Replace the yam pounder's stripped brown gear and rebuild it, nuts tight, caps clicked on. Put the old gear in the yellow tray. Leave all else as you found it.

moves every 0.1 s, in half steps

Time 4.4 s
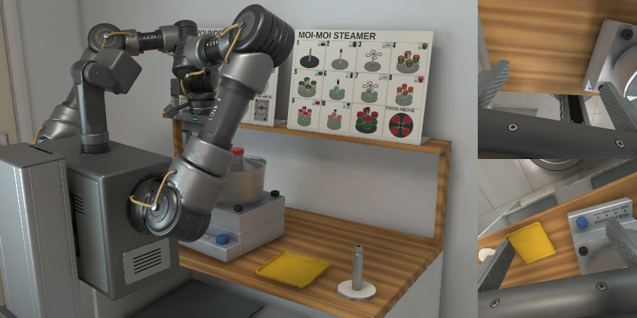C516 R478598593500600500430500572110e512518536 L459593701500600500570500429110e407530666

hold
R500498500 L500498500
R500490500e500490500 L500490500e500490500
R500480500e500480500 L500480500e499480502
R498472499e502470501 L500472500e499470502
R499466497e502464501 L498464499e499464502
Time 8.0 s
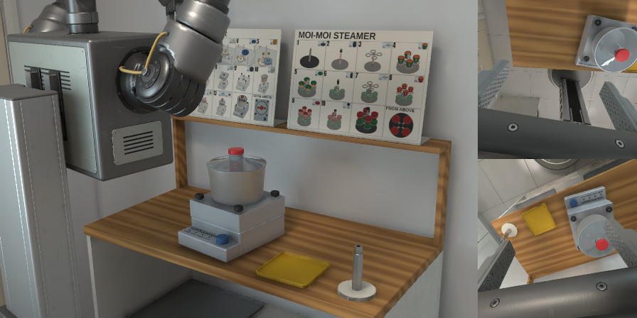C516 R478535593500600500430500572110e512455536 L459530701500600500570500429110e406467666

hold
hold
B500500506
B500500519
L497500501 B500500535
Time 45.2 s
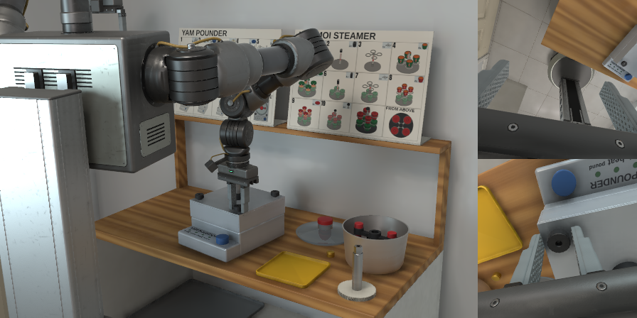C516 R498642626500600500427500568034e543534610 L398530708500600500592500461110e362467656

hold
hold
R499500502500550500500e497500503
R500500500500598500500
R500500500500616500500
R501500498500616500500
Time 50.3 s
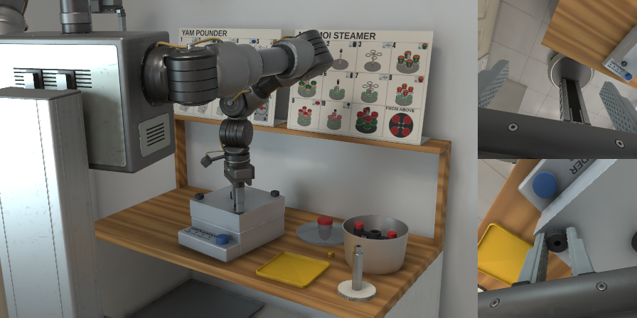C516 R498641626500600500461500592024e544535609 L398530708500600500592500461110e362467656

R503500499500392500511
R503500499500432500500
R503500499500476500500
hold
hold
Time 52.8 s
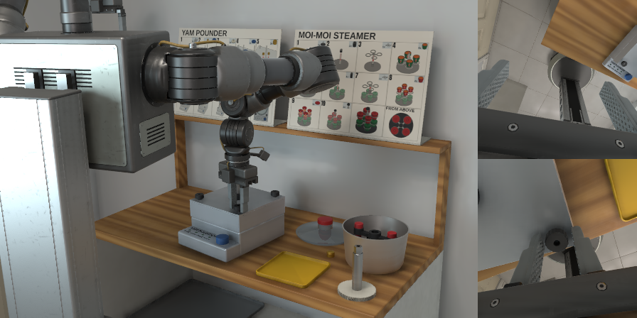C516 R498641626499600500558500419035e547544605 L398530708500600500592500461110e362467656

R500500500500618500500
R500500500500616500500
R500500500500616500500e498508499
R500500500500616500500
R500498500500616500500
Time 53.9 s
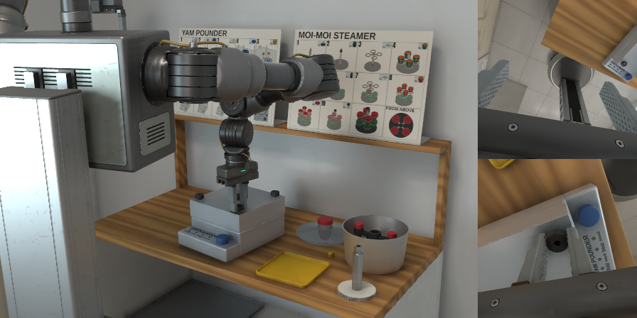C516 R498641626500600500422500438024e548548604 L398530708500600500592500461110e362467656

R500500500500490500500
R500500500500450500500e499490504
R500500500500408500500
R500500500500386500500
R500500500500384500500e499490504
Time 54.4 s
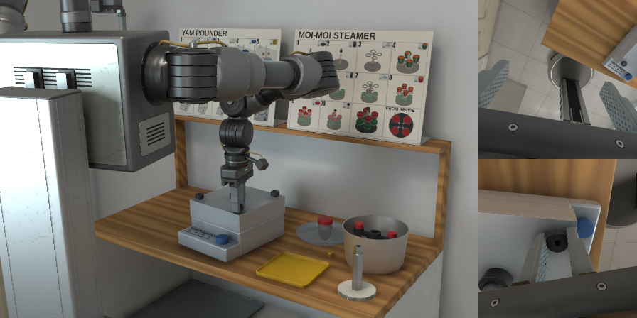C516 R498641626500600500469500405024e548546604 L398530708500600500592500461110e362467656

R500500500500382500500
R501500498500382500500e496488505
R501500498500384500500
R501500498500384500500
R501500498500384500500e496488505
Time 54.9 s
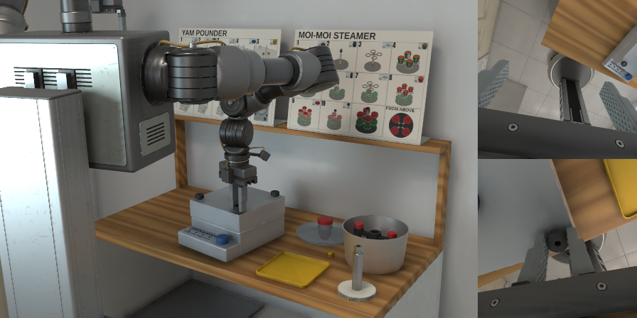C516 R498641626500600500571500430024e547544605 L398530708500600500592500461110e362467656

R501500498500384500500
R501500498500384500500
R501500498500384500500e493488506
R501500498500384500500
R501500498500382500500
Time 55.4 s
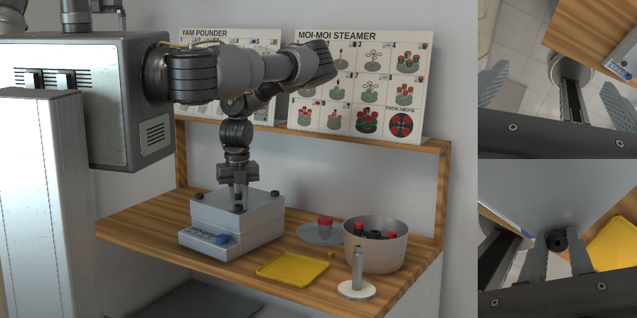C516 R498641626500600500595500531024e546540607 L398530708500600500592500461110e362467656

R501500498500382500500e493484506
R501500498500382500500
R501500498500384500500
R501500498500384500500
R503500499500382500500e492488510
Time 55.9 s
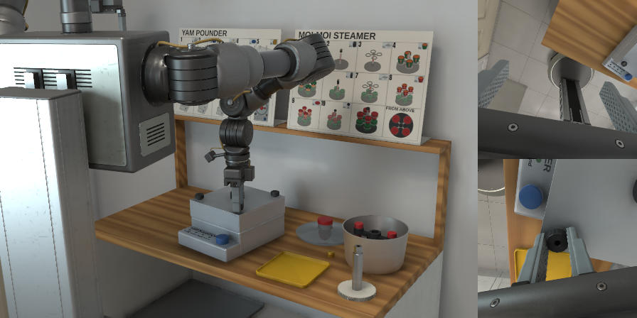C516 R498641626500600500515500599024e545537608 L398530708500600500592500461110e362467656

R503500499500384500500
R503500499500384500500
R503500499500390500510
R503500499500432500500
R503500499500476500500
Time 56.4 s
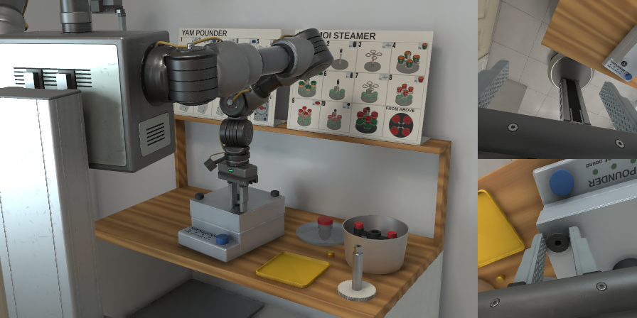C516 R498641626500600499428500570034e543534609 L398530708500600500592500461110e362467656

hold
hold
hold
hold
R499500502500550500500e497502503
R500500500500598500500
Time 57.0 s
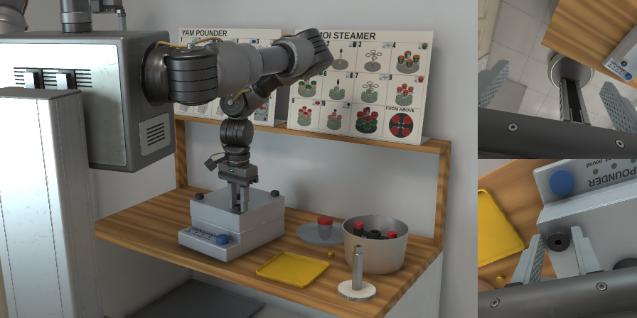C516 R498641626500600500438500578034e543534609 L398530708500600500592500461110e362467656

R500500500500616500500
R501500498500616500500
R498500499501618498500e503508497 Le500502500
R498500499501618498500
R498500499500616500500
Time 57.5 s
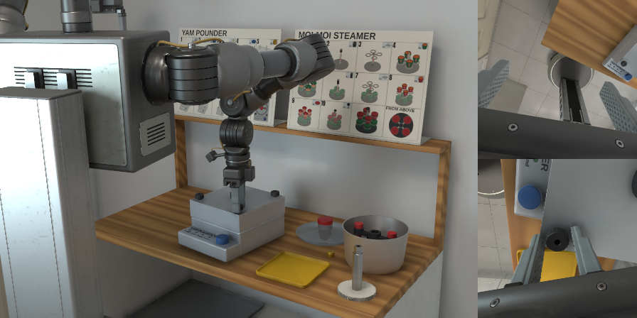C516 R498641626500600500531500595034e545537608 L398530708500600500592500461110e362467656

R500500500500618500500e507512494
R500500500500618500500
R500500500500616500500
R500500500500616500500e504510495
R501500498500618500500
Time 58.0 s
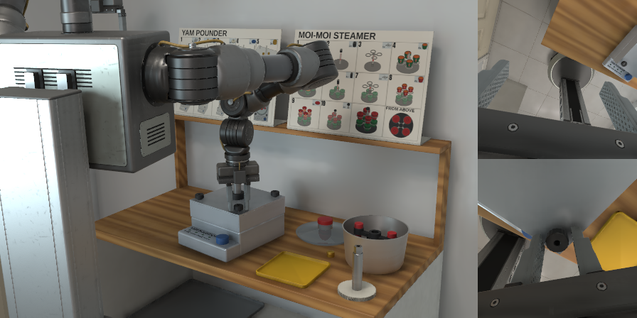C516 R498641626500600500599500516034e546541606 L398530708500600500592500461110e362467656

R500498500500616500500
R498500499500616500500e501508498
R500500500500616500500
R500500500500616500500
R500500500500616500500
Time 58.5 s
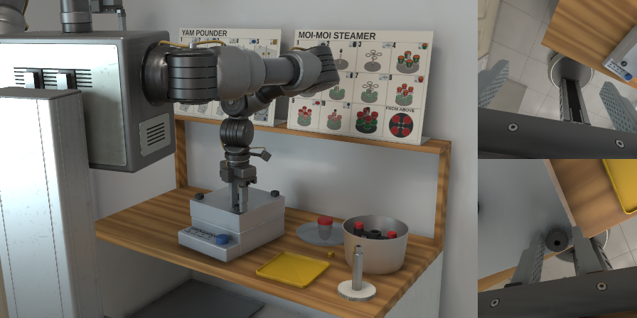C516 R498641626499600500558501419034e548544605 L398530708500600500592500461110e362467656

R500500500500616500500e498508499
R500500500498618499500
R500500500498618499500
R498500499500618500500
R500500500500610500466e501506498
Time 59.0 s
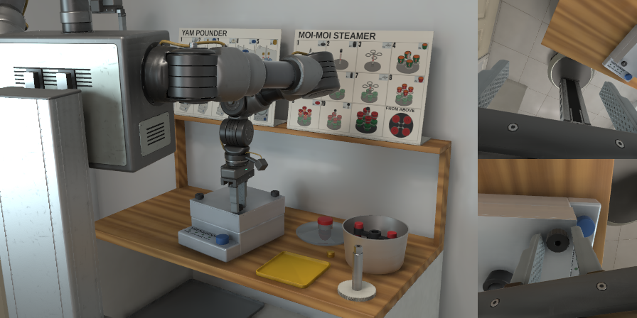C516 R498641626500600500454500411034e548547604 L398530708500600500592500461110e362467656

R501500498500568500500
hold
hold
R500500500500492500500
R500498500500452500500
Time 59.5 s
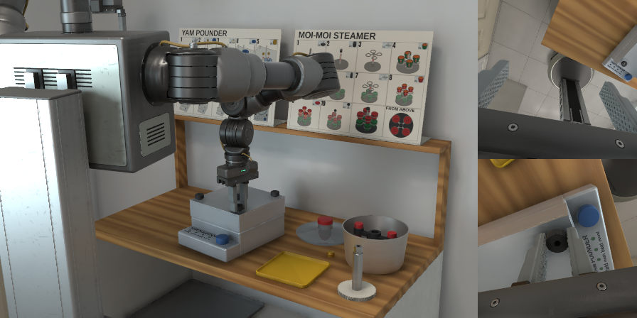C516 R498641626500600500424500435024e548547604 L398530708500600500592500461110e362467656

R500498500500408500500
R500498500500386500500
R500498500500382500500e495484507
R500498500500384500500
R500498500500382500500
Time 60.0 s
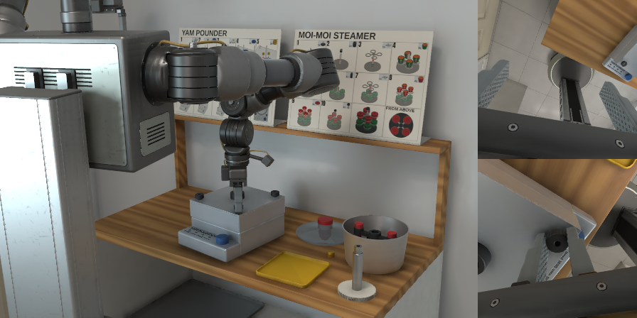C516 R498641626500600500513500401024e547545605 L398530708500600500592500461110e362467656

R501498498500384500500
R501498498500382500500e495482507
R501498498500382500500
R501498498500384500500
R501498498500384500500
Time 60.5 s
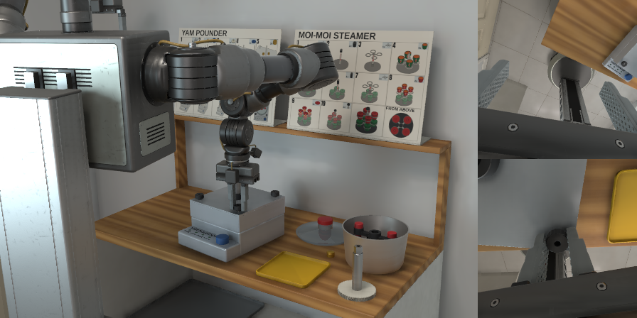C516 R498641626500600500594500467024e547542606 L398530708500600500592500461110e362467656

R501498498500384500500
R501498498500384500500e495482507
R501498498500382500500
R501498498500382500500
R501498498500384500500
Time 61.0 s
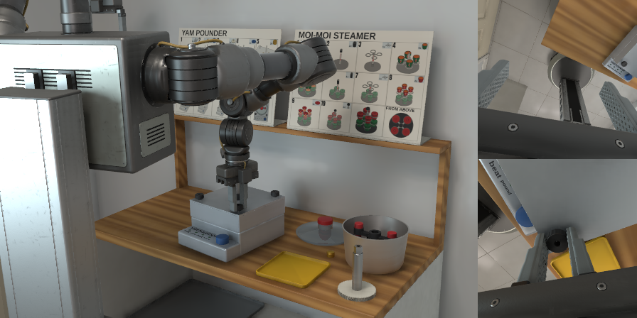C516 R498641626500600500572500569024e545539607 L398530708500600500592500461110e362467656

R501498498500384500500e495484507
R501498498500382500500
R503498499500382500500
R503498499500384500500
R501500498500384500500e493486508
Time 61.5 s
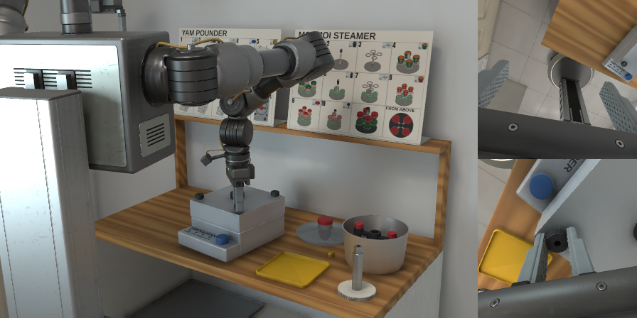C516 R498641626500600500471500596024e544536608 L398530708500600500592500461110e363467656

R501500498500392500500
R502498501500432500500
R502496501
R500496500500496500500
hold
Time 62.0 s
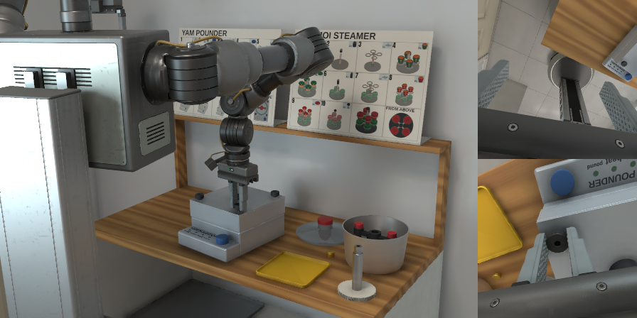C516 R498640626500600500427500569024e544533609 L398530708500600500592500461110e362467656

hold
hold
R500486500
R500474500501502498500
R501468498500514500500
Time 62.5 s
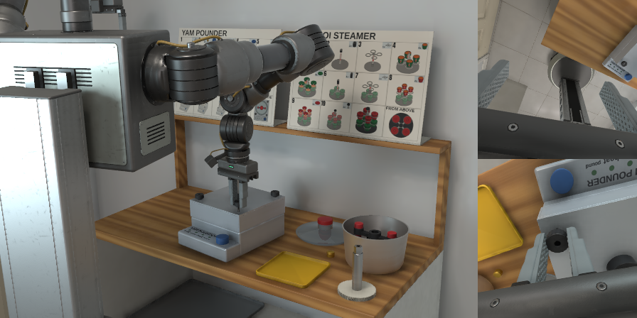C516 R498638626500600500427500569024e544531609 L398530708500600500592500461110e362467656

R501466498498528499500
R509466499498552499500e506468491
R519472501500574500500
R540494503500590500500
R557520503500598500500
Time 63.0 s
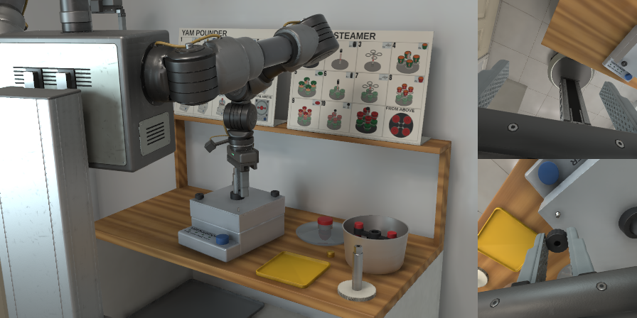C516 R501630626500600500465500594024e547526605 L398530708500600500592500461110e362467656

R566538503500602500500
R568544503500600500500e535536460
R566546503502600501500e527536465
R561548503503602499500
R557552503501600498500
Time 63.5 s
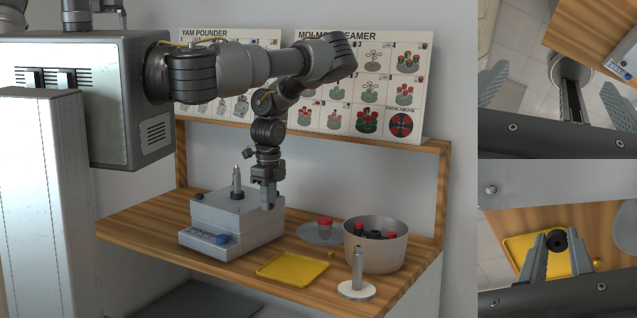C516 R519641627499600500557501582024e556536594 L398530708500600500592500461110e362467656

R557556503500602500500
R559556504501600498500
R559556502501600498500
R555556503501600498500
R546556503503598499500e502544484
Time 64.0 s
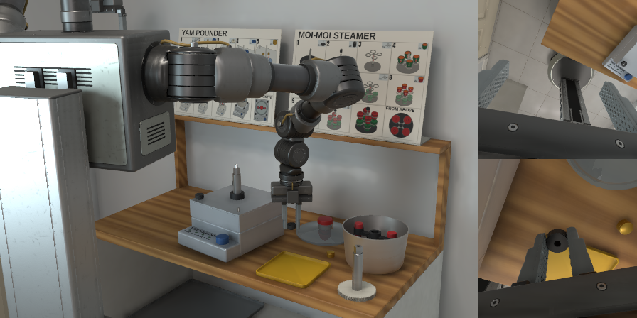C516 R536658628500600499600500491024e559550587 L398530708500600500592500461110e362467656

R532558502501592498500
R515554500500578500500
R504544500500556500500
R500532500501534498500
R500522500501516498500
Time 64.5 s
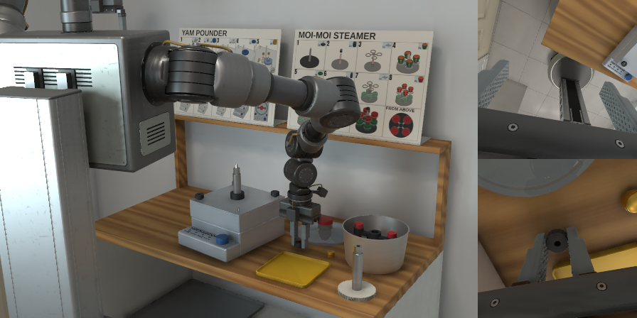C516 R540671629500600500575500433024e557561586 L398530708500600500592500461110e362467656

R500516500
R498508499
R498502499
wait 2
R500502500500500500522
hold
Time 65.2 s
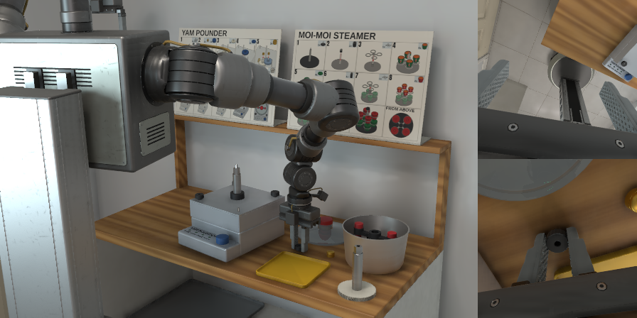C516 R540674629500600500573500432024e557563586 L398530708500600500592500461110e362467656

hold
hold
hold
hold
hold
hold
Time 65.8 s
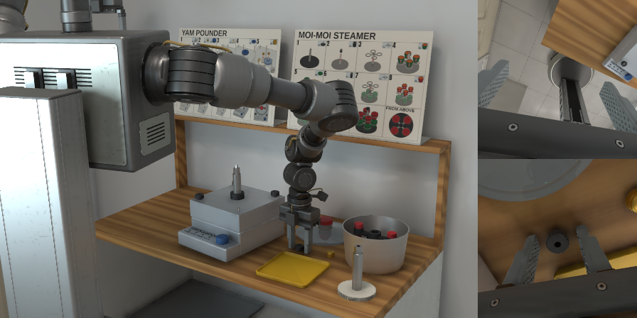C516 R540674629500600500573500432046e557563586 L398530708500600500592500461110e362467656

R500486500
R500470500500502500504
R499450502502514501500
R499434504500532500500
R493416517499558502500
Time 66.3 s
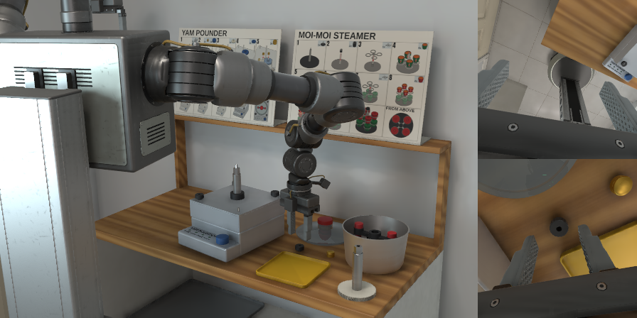C516 R540662629500600500560500420050e560557584 L398530708500600500592500461110e362467656

R487404532499582502500e504456510
R483398547500598500500e496452526
R478398560498602499500e486452542
R474410571497604501500e473450558
R470428581499604502500e460444574
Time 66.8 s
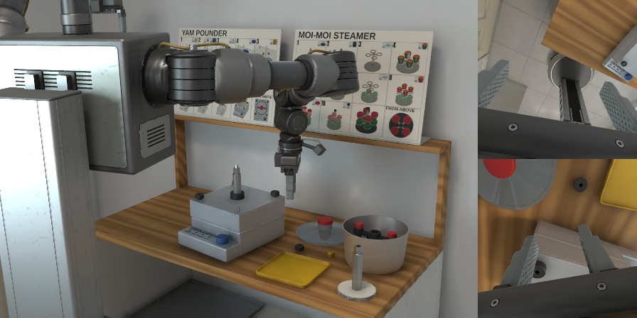C516 R535636645500600500473500404050e558545592 L398530708500600500592500461110e363467656

R464458591500602500500e443452585
R453480602500604500500e427482591
R436494597498604499500e415500589
R418500586500602500500e414504582
R408500575501602498500e409502571
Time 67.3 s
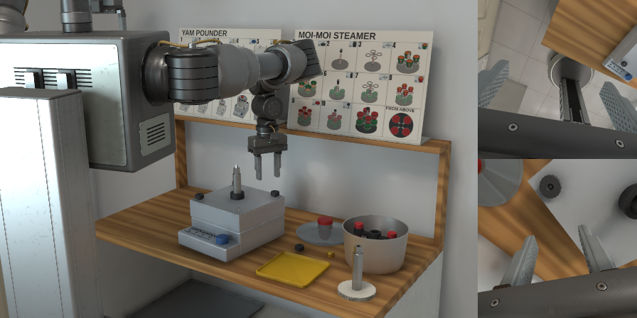C516 R518632670500600500405500468050e538539614 L398530708500600500592500461110e362467656

R401498564501602498500e406500564
R408498554500590500500e412508553
R419498545502578501500e425514541
R444500532502556501500
R466500521500534500500
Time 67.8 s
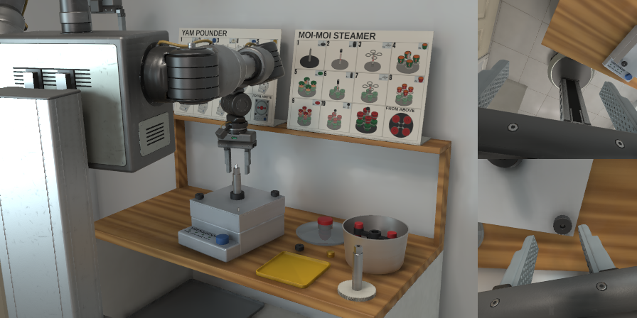C516 R497632682500600500407500537050e516542627 L398530708500600500592500461110e362467656

R486500507500514500500
R497500501
hold
R500500500500500500500
hold
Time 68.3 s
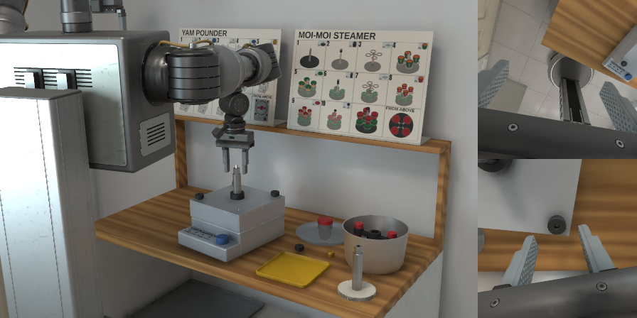C516 R496632683500600500409500541050e513542628 L398530708500600500592500461110e362467656

hold
R501510498
R501520498
R501532498
R499542497
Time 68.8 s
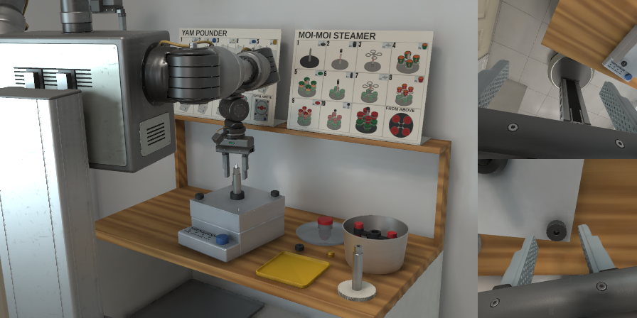C516 R496636682500600500409500541050e513545629 L398530708500600500592500461110e362467656

R499536497
R500524500502500501460
R500512500502500501460
R501504498500500500460
R500498500500500500470
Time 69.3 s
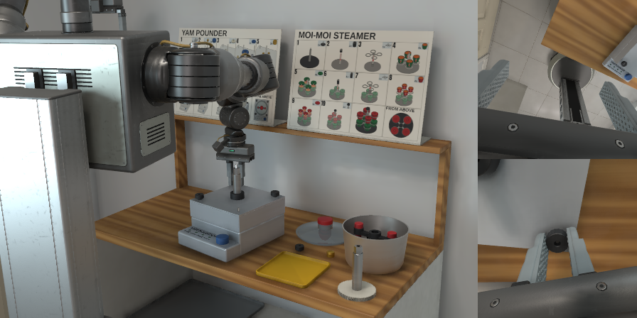C516 R496642682500600500409500541024e512549628 L398530708500600500592500461110e362467656

hold
hold
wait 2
R500498500500452500500
R500498500500402500500
R498498499500382500500e496470505
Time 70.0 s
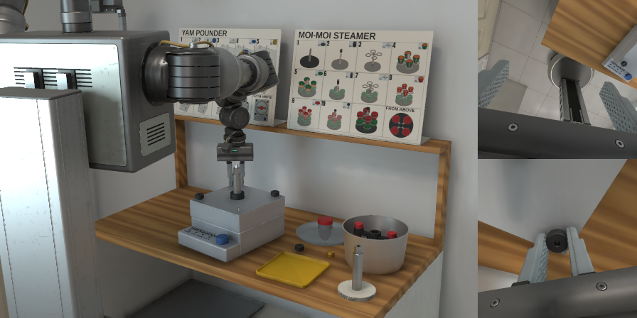C516 R496642682500600500400500495024e512548629 L398530708500600500592500461110e362467656

R498498499500382500500
R498498499500384500500
R498498499500382500500
R498498499500382500500e497488503
R498498499500382500500
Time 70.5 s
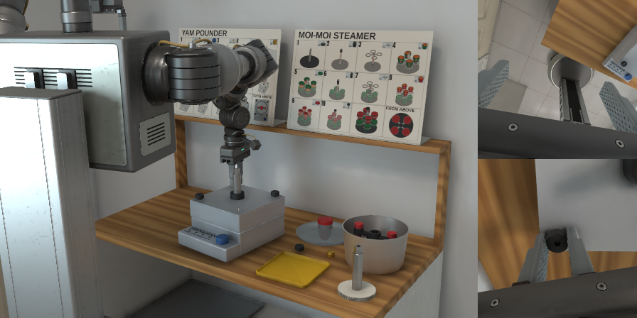C516 R496642682500600500461500408024e510541630 L398530708500600500592500461110e362467656

R498498499500382500500e499498502
R498498499500382500500e502506501
R498498499500382500500e500500500
R498498499500382500500e499500502
R498498499500384500500e499500502
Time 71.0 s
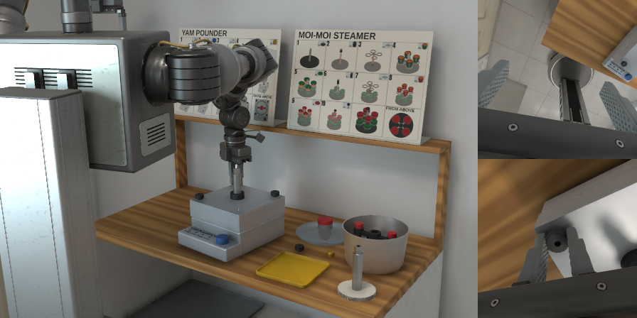C516 R496642682500600500565500424024e510541630 L398530708500600500592500461110e362467656

R498498499500382500500e500500500
R498498499500382500500e500500500
R498498499500382500500e499500502
R498498499500382500500e500502500
R498498499500380500500e499500502
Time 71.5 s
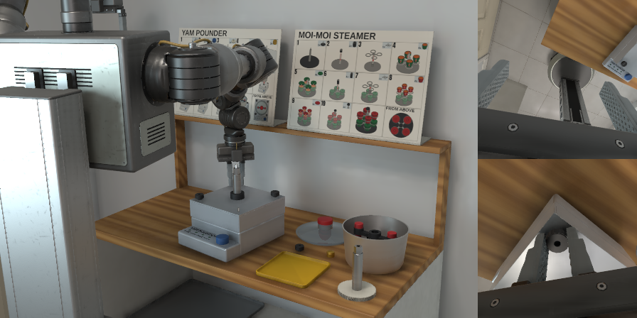C516 R496642682500600500597500525024e510541630 L398530708500600500592500461110e362467656

R498498499500382500500e499498502
R498498499500384500500e500500500
R498498499500382500500e500500500
R498498499500382500500e500498500
R498498499500382500500e499496502
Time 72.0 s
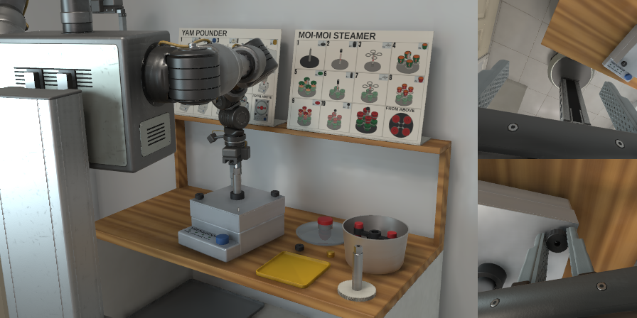C516 R496642682500600500520500598024e510541630 L398530708500600500592500461110e362467656

R498498499500390500511
R498498499500432500500
R500498500500476500500
hold
hold
hold
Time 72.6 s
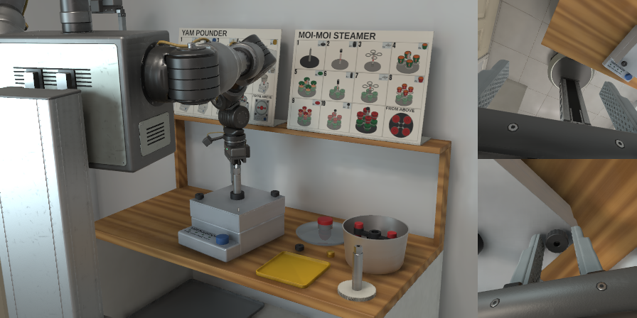C516 R495641682500600500479500598035e509539630 L398530708500600500592500461110e362467656

R501500498
hold
R500500500500526500500
R500500500500572500500
R500500500500606500500
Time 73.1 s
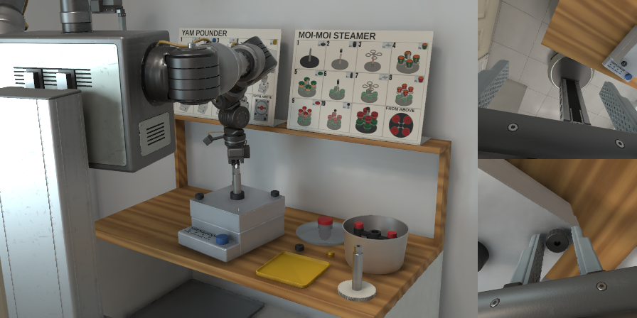C516 R496642682500600500504500600035e510540630 L398530708500600500592500461110e362467656

R500500500500616500500
R500500500500618500500
R500500500500618500500
R501500498500616500500
R501500498500618500500
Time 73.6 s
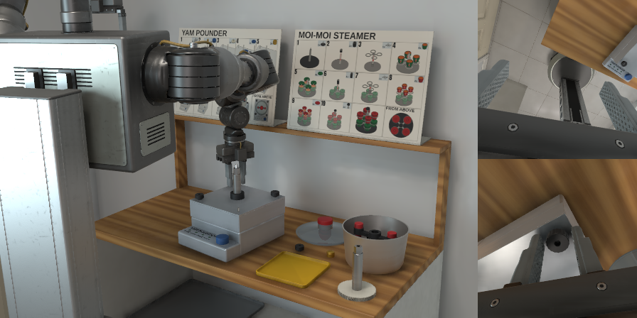C516 R496642682500600500591500541035e512548629 L398530708500600500592500461110e362467656

R500500500500618500500e501514498
R500500500500618500500e500502500
R498500499500616500500e500500500
R500500500500618500500e500500500
R500500500500618500500
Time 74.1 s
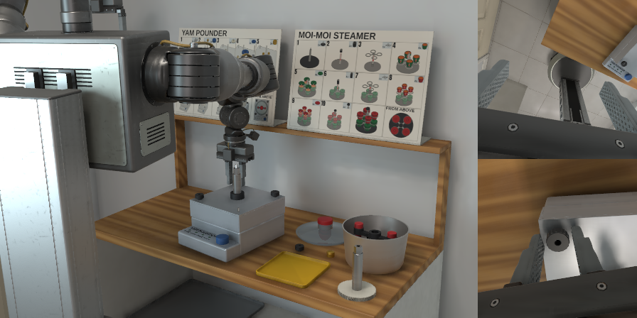C516 R496642682500600500577500436035e512550628 L398530708500600500592500461110e362467656

R500498500500618500500e500502500
R501500498500616500500e499494504
R500500500500616500500e499492502
R498500499500618500500
R500498500500618500500e500502500
